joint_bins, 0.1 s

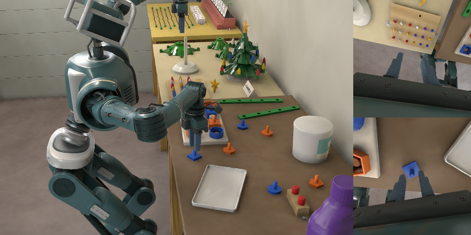R joints 114 62 -108 127 -79 87 -138, 356 -238 52, 0 0 -100, 34 -94 0, 29. L joints -9 125 27 84 124 -107 10, 379 443 283, -1 0 -100, 0 -100 0, 40. Torso joints 258. Base. Camera 181 -1631 862, 7 89 -45, 100 -9 -1

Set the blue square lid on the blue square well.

125 128 127 129 125 126 129 67 128 128 128 128 128 128 128 93 128 128 128 128
